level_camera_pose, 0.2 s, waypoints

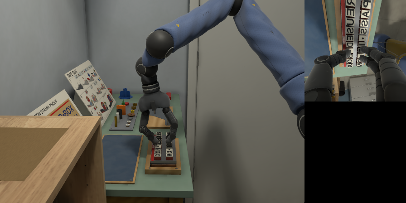R 28 433 963, 18 98 -3, 98 -19 -5, 26, tips 0 -25 177, 15 24 178, -15 24 178. Base. Camera 523, 0 29 96, 100 1 0
R507608491518598497598481495026t500500500i500500500m500500500 B500500500

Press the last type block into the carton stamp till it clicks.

R509610490518598499598482496026i500500499
